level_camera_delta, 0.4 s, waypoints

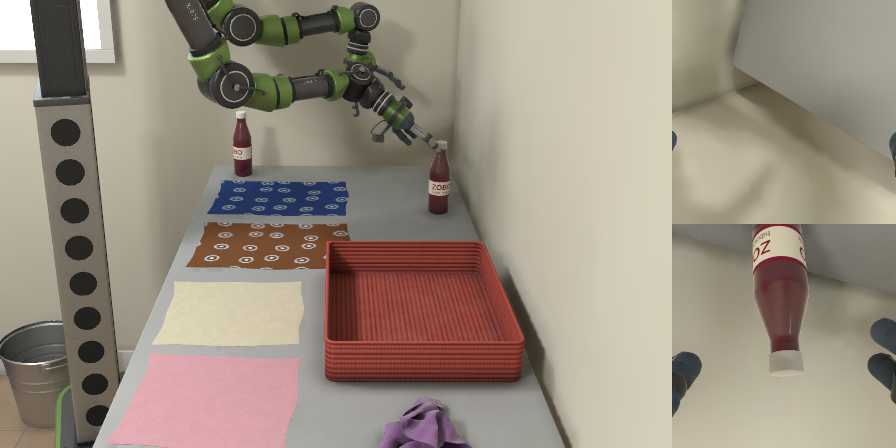R 221 593 2039, 61 71 35, -50 0 87, 103, tips 0 -60 145, 12 59 147, -12 59 147. L 121 554 2362, 46 88 13, -84 48 -24, 126, tips 0 75 145, 12 -74 147, -12 -74 147. Base. Camera 1587, 0 37 93, 100 0 0

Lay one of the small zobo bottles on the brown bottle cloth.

R502557501t500501500i500499500m500499500 L500555500
